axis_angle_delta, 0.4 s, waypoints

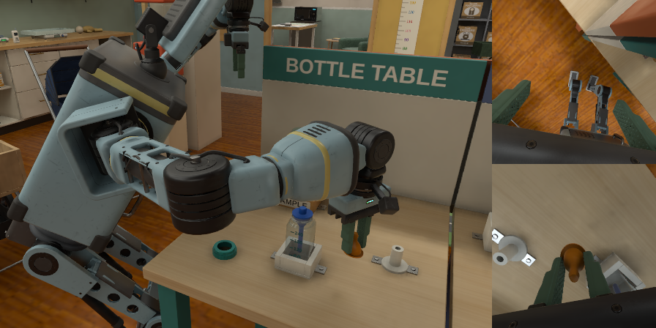R 535 -448 94, 2 0 -100, -94 -35 -2, 26. L 387 193 319, 0 0 -100, 0 -100 0, 110. Base. Camera 230 -1040 540, 14 91 -40, 99 -14 1

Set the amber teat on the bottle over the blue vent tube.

right position: -3.5 3.3 8.3; rotation: 0.05 1.00 0.01 0.3; gripper: 2.6
left position: 0.0 0.0 0.0
